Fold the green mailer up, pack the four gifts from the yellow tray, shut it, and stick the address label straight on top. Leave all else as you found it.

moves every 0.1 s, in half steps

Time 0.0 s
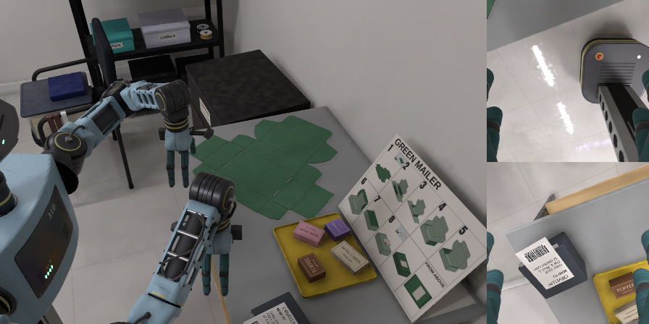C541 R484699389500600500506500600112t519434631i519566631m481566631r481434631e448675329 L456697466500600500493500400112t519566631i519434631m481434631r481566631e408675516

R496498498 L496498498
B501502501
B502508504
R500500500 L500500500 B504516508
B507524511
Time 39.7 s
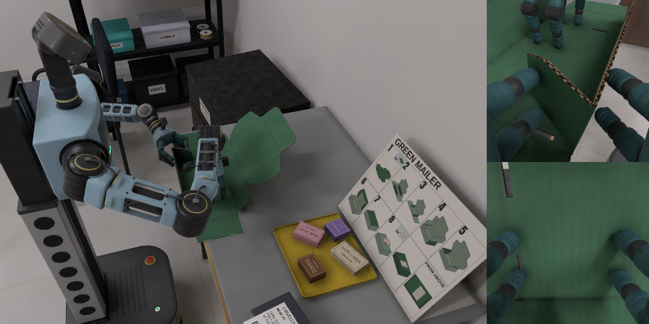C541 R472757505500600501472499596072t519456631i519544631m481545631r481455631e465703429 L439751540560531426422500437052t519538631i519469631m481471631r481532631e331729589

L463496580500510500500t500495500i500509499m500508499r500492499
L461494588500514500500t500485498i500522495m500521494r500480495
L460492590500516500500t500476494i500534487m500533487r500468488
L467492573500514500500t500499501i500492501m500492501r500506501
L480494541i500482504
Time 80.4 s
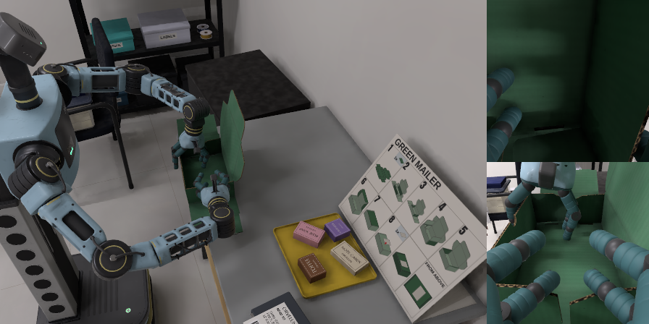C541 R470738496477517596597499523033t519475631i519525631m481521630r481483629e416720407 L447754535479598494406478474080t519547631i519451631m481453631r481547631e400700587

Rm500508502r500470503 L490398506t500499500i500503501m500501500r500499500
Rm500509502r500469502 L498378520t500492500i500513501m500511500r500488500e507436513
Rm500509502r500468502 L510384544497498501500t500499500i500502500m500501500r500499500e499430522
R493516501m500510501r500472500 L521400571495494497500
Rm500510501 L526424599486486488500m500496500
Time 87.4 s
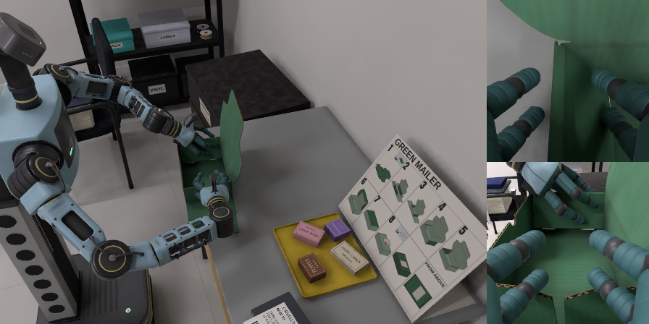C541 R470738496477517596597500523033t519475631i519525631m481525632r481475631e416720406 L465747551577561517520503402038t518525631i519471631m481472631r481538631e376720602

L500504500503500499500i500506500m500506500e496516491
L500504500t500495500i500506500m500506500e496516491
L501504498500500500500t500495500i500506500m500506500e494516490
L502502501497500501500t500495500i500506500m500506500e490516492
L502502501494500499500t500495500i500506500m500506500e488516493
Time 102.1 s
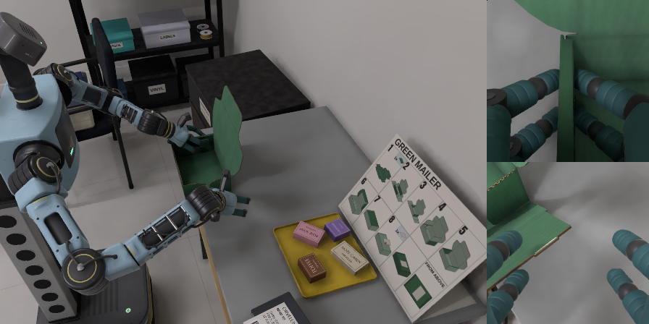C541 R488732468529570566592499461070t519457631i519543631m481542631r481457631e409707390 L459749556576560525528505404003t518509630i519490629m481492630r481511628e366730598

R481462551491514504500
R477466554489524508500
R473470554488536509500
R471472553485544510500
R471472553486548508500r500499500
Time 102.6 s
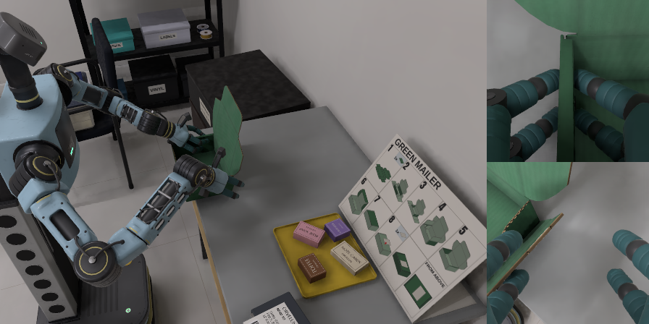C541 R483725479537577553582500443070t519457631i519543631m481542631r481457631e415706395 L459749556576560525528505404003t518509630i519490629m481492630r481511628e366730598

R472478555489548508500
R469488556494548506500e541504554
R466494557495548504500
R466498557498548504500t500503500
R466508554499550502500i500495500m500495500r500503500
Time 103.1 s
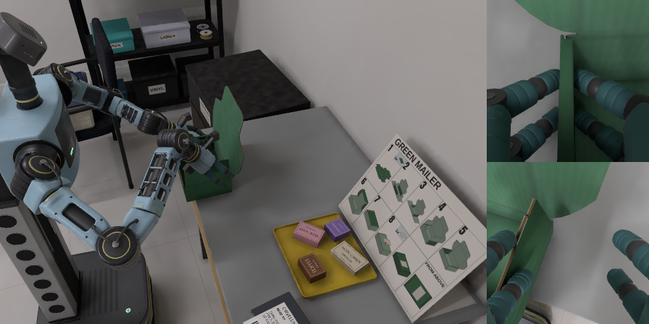C541 R477723490548581533556500417075t519452631i519543631m481542631r481462631e424707407 L459749557576560526529505404003t518509630i519490629m481492630r481511628e367730598

R469518549499550502500t499511500i500487499m500487499r500510499
R472528542499546502500t499509501i500491500m500491500r500505500
R480536537497536501500t499512500i500493500m500493500r500501500
R486540529498522499500t500512500i500496500m500496500r500497501
R492540523500510496500t500511500i500494499m500494499r500501500
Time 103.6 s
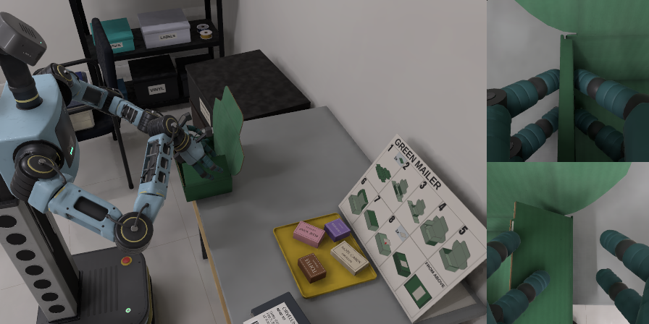C541 R472727499555581517530500404060t518456631i519532631m481532631r481477629e428711420 L459749557576560526529505404003t518509630i519490629m481492630r481511628e367730598

R498542517502504492500t500509500i500497500m500497500r500494502
R499538515503500486500t500498500i500508500m500509500r500484501
R499542513504500484500t500492500i500514501m500514501r500476501e489516492
R501542510505500482500t500493500r500473500
R502546505506500481500r500477499
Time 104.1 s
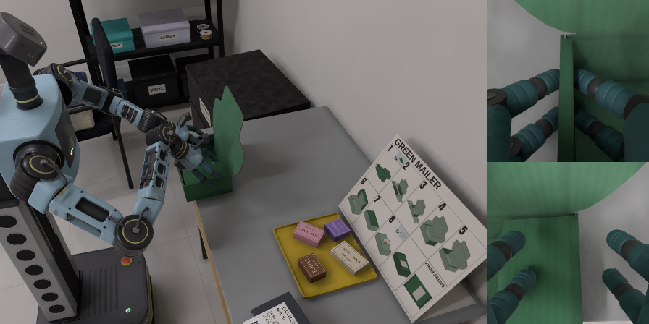C541 R472735503562576518528500404062t519459631i519538631m481538631r481464631e426715420 L459749557576560526529505404003t518509630i519490629m481492630r481511628e367730598

R504546502506498481500t500501500i500501500m500501500r500486499
R504542497504498480500t500501500r500494500
R505534496503500481500t500504500i500496500m500496500r500504501e478524486 Lt500478487i500530480m500535474
R503526495501500487500t500504500i500495500m500495500r500509502e480526491
R502518496500500491500t500513499i500481498m500481498r500525501e481524497
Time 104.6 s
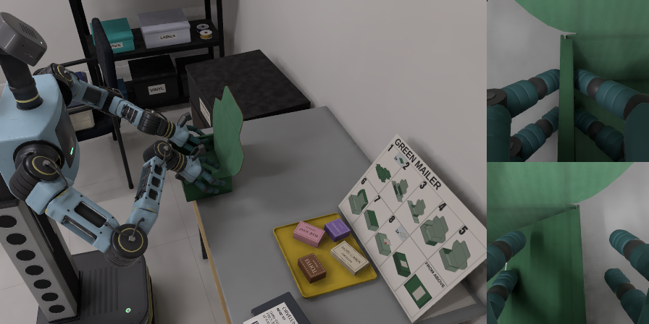C541 R474743503572566521528500404064t519460631i519541631m481540631r481447630e422720417 L459749557576560526529505404003t518509630i519490629m481492630r481511628e367730598

R502514496499500493500t500520497i500471494m500471494r500536498e484522500
R504510497499500493500t500512498i500482496m500482496r500525498e486518501
R502508496497500494500t500497501i500506501m500506501r500507499e490514501
R502506496t500494502i500512503m500512503r500503500
R500506496i500511503m500511503
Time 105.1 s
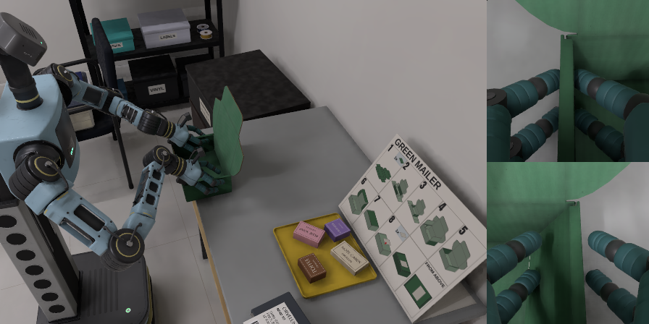C541 R474746502576562521528498404039t519471631i519526630m481526630r481468631e419724417 L459749557576560525528505404003t518509630i519490629m481492630r481511628e367730598

R499506497497500496500i500501501m500501501r500501500
R501506498t500506499i500489498m500489498r500509499
R501506498t500514497i500478494m500477494r500520495
R501506498498500499500t500522493i500466486m500466486r500533488
Rt500521492i500469484m500469484r500535485
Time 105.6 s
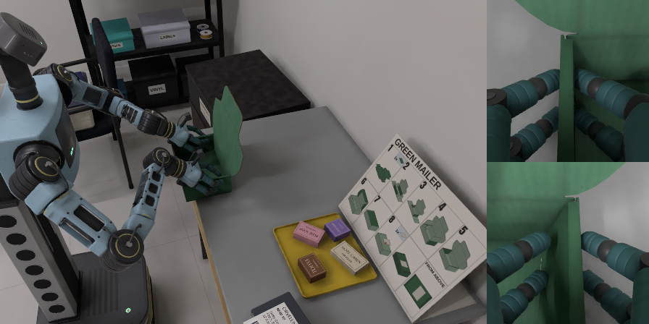C541 R475748502577561520528496404014t519483628i519514628m481513628r481478629e419724417 L459749557576560526528505404003t518509630i519490629m481492630r481511628e367730598

R499502502498500499500t500509496i500482491m500482491r500524490
Rt500494504i500500502m500501502r500505500
Rt500505500i500483494m500483494r500522493
R499502502500500500500t500517493i500468481m500469481r500537481
R500502500504500502500t500523487i500463474m500463474r500543474
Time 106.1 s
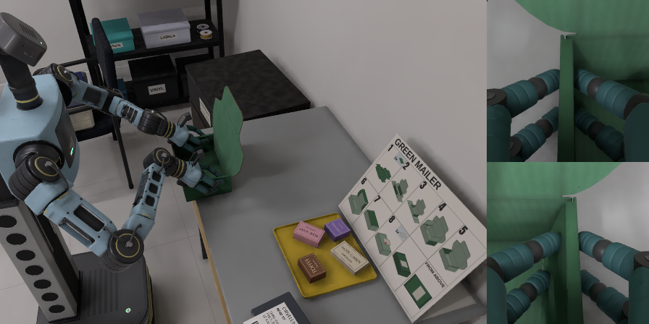C541 R475748502577561520528496404007t519489628i519513629m481512629r481478630e418724417 L459749557576560526528505404003t518509630i519490629m481492630r481511628e367730598

R498502499506500501500t500520488e489508496
R497502501508498502500t500518489i500464474r500540475e484514496
R497502501508498502500r500532479
R497502501510498503500t500518490i500468476r500522486e483516498
R497502501510500503500
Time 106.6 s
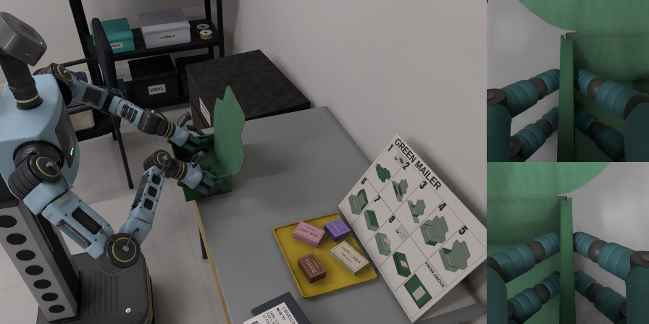C541 R475748502576561523528502404002t519490626i519509627m481509628r481491626e416726415 L459749557576560526528505404003t518509630i519490629m481492630r481511628e366730598

R497502501511500504500e480520498
R499500502511500504500
R499500502511500504500
R499500502511500504500t499520489i500470478
R499500502511500504500e485512499
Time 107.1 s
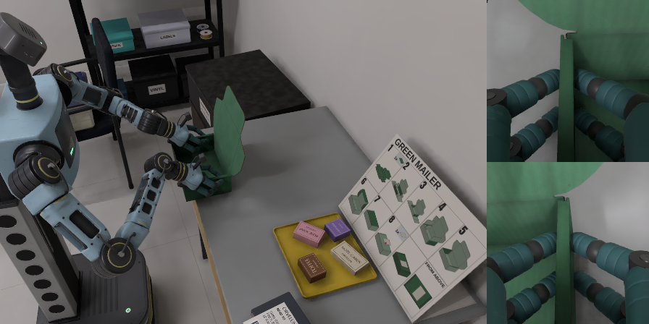C541 R475748501574561528529509405003t519488627i519507627m481510628r481491627e413729414 L459749557576560526528505404003t518509630i519490629m481492630r481511628e366730598

R499498502511502504500t500518491i500473481m500469478r500520489
R499500502506502501500t500513494i500481488m500476485r500512494
R499502502500502500500t500509497i500488494m500483491r500504499
R498504504493502496500t500506498i500493496m500487493r500499500
R498506504489502496500t500504499i500496498m500490495r500496501
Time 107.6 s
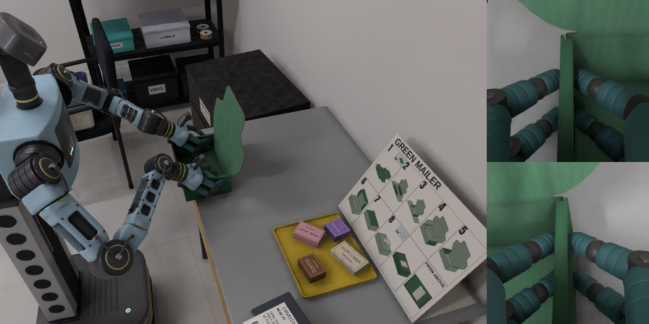C541 R475748501574561528528509405004t518487628i519507627m481510628r481489628e412730415 L459749557576560526528505404003t518509630i519490629m481492630r481511628e366730598

R498508504484502496500t500503500i500498499m500492497r500495502
R498508504486500497500t500502500i500498499m500494498r500495502
R498508504489500499500t500503499i500499499m500495498r500504498
Rt500503499m500496499r500505498
Rt500502499i500499499m500497499r500503498
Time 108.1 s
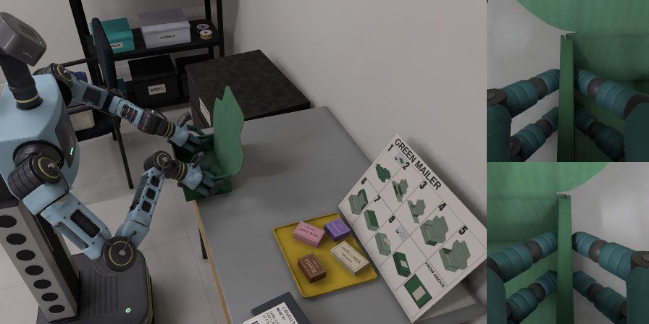C541 R475749501576561522528500404006t518487628i519510628m481509628r481487628e413730417 L459749557576560526528505404003t518509630i519490629m481492630r481511628e366730598

Rt500501500i500499500
Ri500498500r500499500
R500502500498500499500m500497499r500501500
R501506498492500498500i500499500m500499500r500501500
R504508497482500495500t500499500i500501500m500501500r500499500
R504510497478500495500
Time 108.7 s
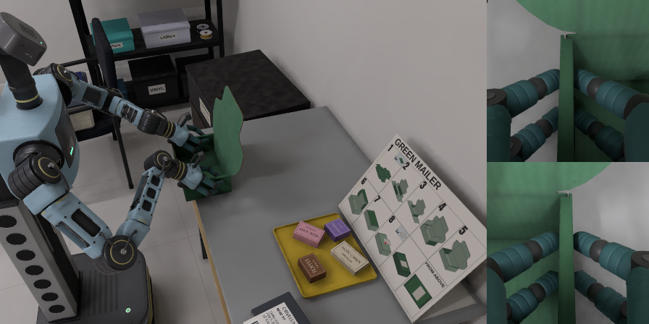C541 R475749501577561519528495404007t519487628i519511628m481510628r481486628e413730418 L459749557576560525528505404003t518509630i519490629m481492630r481511628e366730598

R505512496478500495500
R505516496r500502500
R505522496t500501500
R505524496497502496500r500504499
R506526494498502495500r500505499
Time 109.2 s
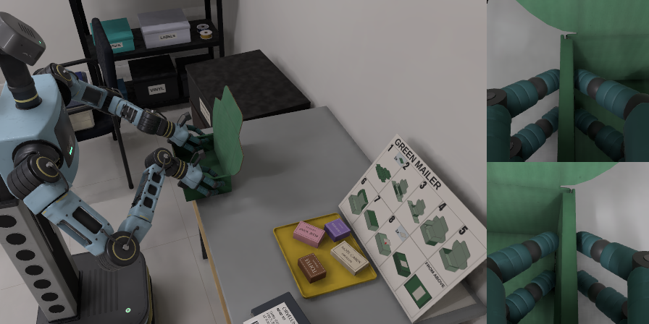C541 R475750501577563514529486405009t519486628i519511628m481511628r481483629e415730421 L459749557576560525528505404003t518509630i519490629m481492630r481511628e367730598

R506526494499500490500t500501499
R507524492499500486500r500506498
Rr500507498
R507524492r500507497
Rr500508497
hold
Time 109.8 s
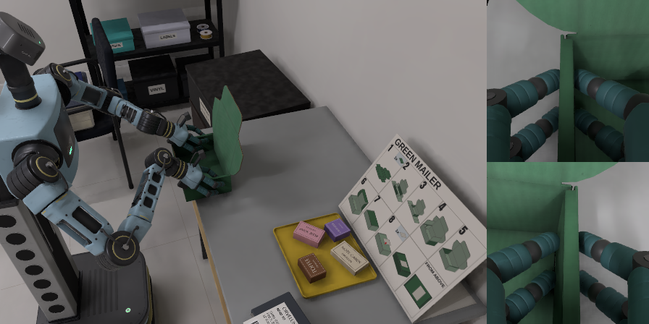C541 R475750501576564514530484406009t519487628i519512628m481511628r481483629e415730421 L459749557576560526528505404003t518509630i519490629m481492630r481511628e367730598

Rr500509497
Rr500510496
R507522492500502484500
R507522492502502480500r500511496
R505524491501502478500 Lt500479488m500535473
R506524489501500478500i500499499r500512495
hold
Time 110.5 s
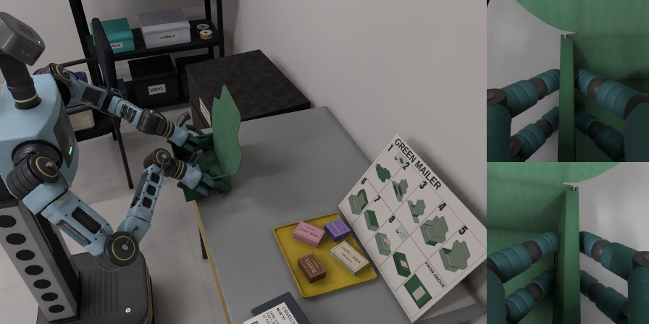C541 R475750501578561514530483406009t519487628i519512628m481511628r481483629e414730420 L459749557576559525528505404003t518509630i519490629m481492630r481511628e366730598

Rr500513495
hold
Ri500498499r500514494
hold
R508524490504504484500r500515494
R506516494513504489500
R503508499523504496500t500498504i500506503m500502503r500502500
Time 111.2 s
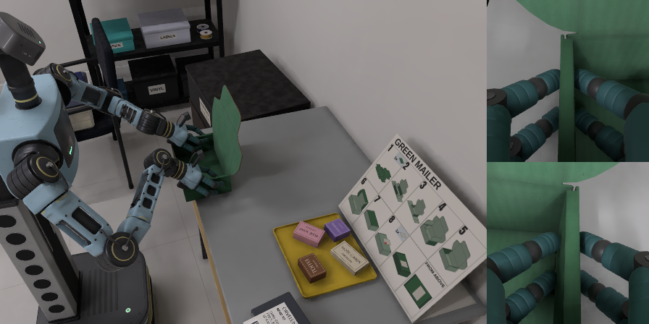C541 R475750501576563515530486406009t519487628i519512628m481511628r481485629e414730420 L459749557577559525528504404003t518509630i519490629m481492630r481511628e366730598

R502500501527504501500r500496502e489502483
R501494503526504503500t500499503i500506503m500501503r500494503
R501492503t500504500m500498501r500494502 L499500497
R499494502t500505500m500496501
R497496501505500496500t500505500m500500501
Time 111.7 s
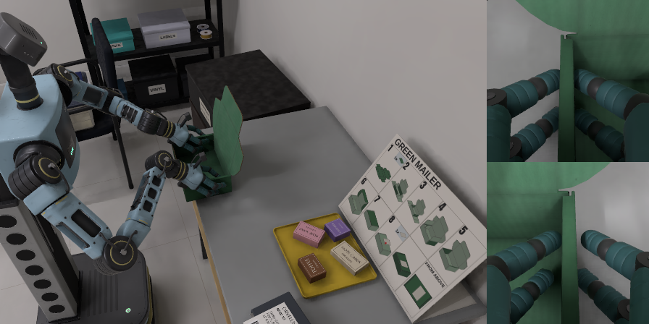C541 R475749502575563522528500404013t519489631i519518631m481512632r481479631e413730418 L459749557576560525528505404003t518509630i519490629m481492630r481511628e366730598

Rt500505500m500500499
Rt500504498i500492498m500490496r500508498
Rt500513493i500477490m500474487r500523491
R501500498t500520487i500466480m500463476r500535481 L499500497
R504500497t500523486i500469480m500462473r500531481 L503500495
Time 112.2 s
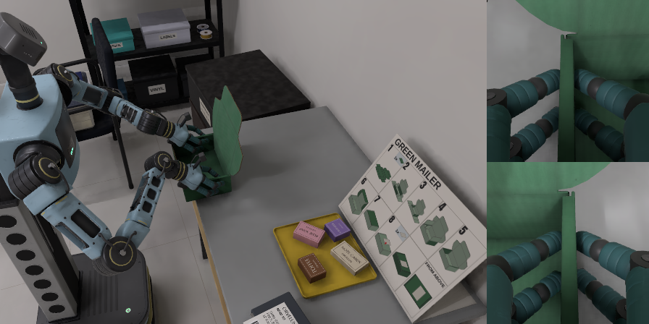C541 R475749501575562522529500404003t519491630i519511629m481510631r481491627e413730417 L459749557576560525528505404003t518509630i519490629m481492630r481511628e366730598

R518500485i500471481r500525484 L519500483
R534498471i500471482m500464474r500524485 L535500469e539504471
R546498462 L548500458
R551498457 L552500455
R549500456 L552498455
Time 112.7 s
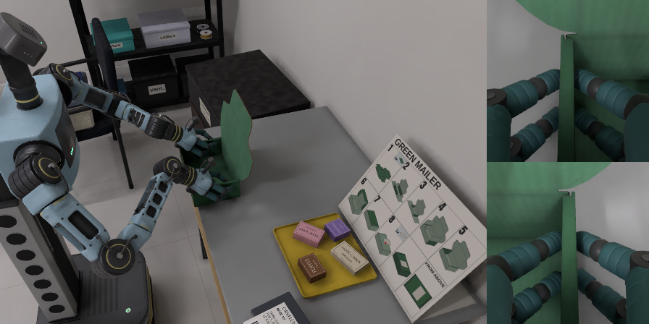C541 R484749495575562522529500404003t519491630i519511629m481510631r481491627e413728413 L468749550576560526528505404003t518509630i519490629m481492630r481511628e374731592

R548498458e503480474 L550498454
R548498458e505478475 L552498455
R547498460 L548498458
R532498472 L532498470
hold
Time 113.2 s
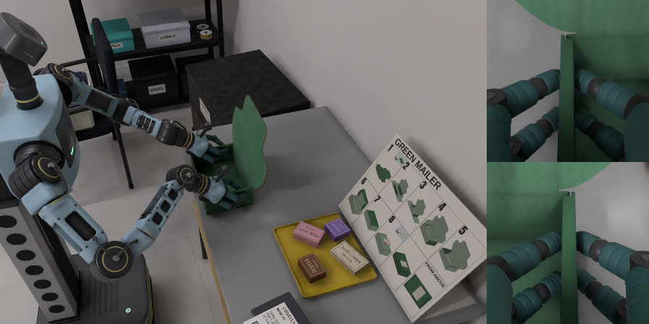C541 R493749486575562522529500404003t519491630i519511629m481510631r481491627e414724408 L478749541576560525528505404003t518509630i519490629m481492630r481511628e383731582

hold
hold
hold
R499500502t500517490i500478487m500471482r500519489 L500500500t500484492i501523487m501528482r501479489
Rt500506497i500492496m500489495r500507497 Lt500494498i500508496m500511495r500493497
R499498502t500499500i500501500m500501500r500499500 L500498500498500499500t500501500i500499500m500499500r500501500
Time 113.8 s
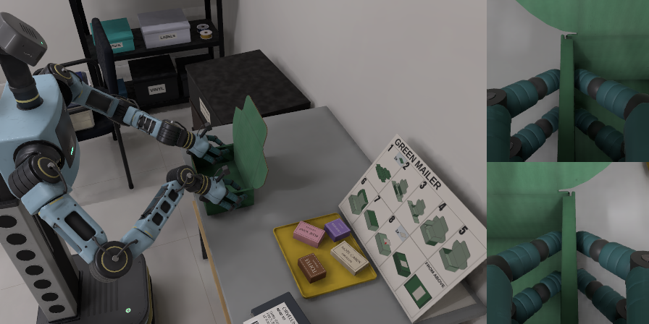C541 R493749486575562522529500404004t519491630i519511629m481510631r481491628e414724408 L478749541576560525528505404004t518510630i519490629m481491631r481511628e383731581

Rt500497500i500503500m500503500r500497500 Lt500503500i500497500m500497500r500503500
R500496500t500495500i500504500m500505500r500495500 L502496501496500498500t500505500i500496500m500496500r500505500
Rt500484500i500515501m500515499r500483502 Lt500515500i500485501m500483499r500516501
R500496500t500486501i500516502m500515500r500483503 Li500484501m500483499r500516502
R500498500500502500500i500509502m500510500r500490503 Li500490501m500488500r500509502
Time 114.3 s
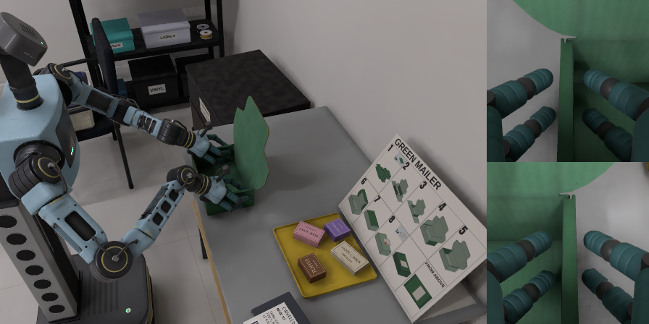C541 R494749486575562523529500404029t519477630i519523630m481523631r481478629e414724408 L478748541577560524528503404029t518523631i519478630m481478631r481524630e383731581

R500498500i500503501m500503500 L499498502498500499500t500503500r500502501
R500498500 L499496502i500500501r500499501
R500496500 L499496502498500499500
R498492499 L497492501498500499500m500501500
R490470497 L489472499
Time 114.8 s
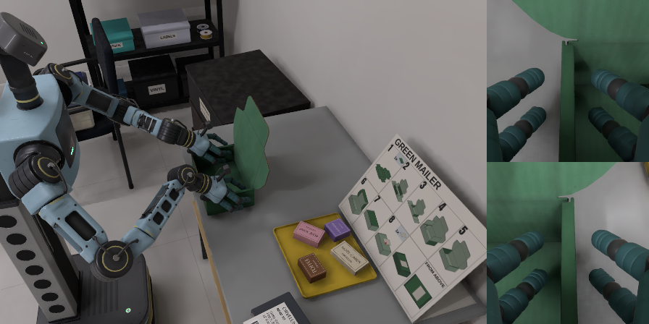C541 R494748486575562522528500404036t519474631i519526631m481526631r481474631e414724409 L478748541577559523528502404035t518526631i519474631m481473631r481526631e383731581

R481444494 L480446496e510488508
R472410485r500499500 L465412497e513480514
R468392471t500494500i500506500m500506500r500493500 L452394508e512476520
R474400443496496500500t500482500i500518500m500518500r500482500 L442400539502500501500e494478540
R483424420488490500500t500474500i500526500m500526500r500474500 L435424569507504504500t500507501i500494500m500494500r500506500e473480561
